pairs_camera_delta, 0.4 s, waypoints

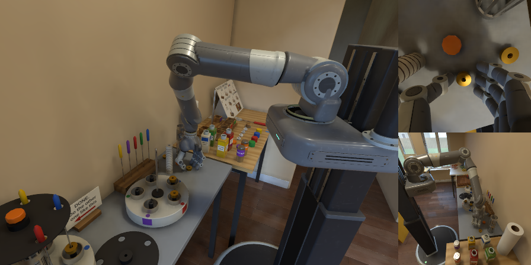R -52 173 1131, -5 90 43, 82 -21 54, 42, tips 0 -34 176, 30 32 178, 0 32 178, -30 31 178. Base. Camera 677, 5 -90 -44

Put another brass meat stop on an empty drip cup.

position x=+0 y=+1 z=+0 rotation rx=+0.1 ry=+0.0 rz=+0.0 grip=-18 thumb thumb_x=+0 thumb_y=+9 thumb_z=+0 index index_x=+0 index_y=+0 index_z=+0 middle middle_x=+0 middle_y=-9 middle_z=+0 ring ring_x=+0 ring_y=+0 ring_z=+0
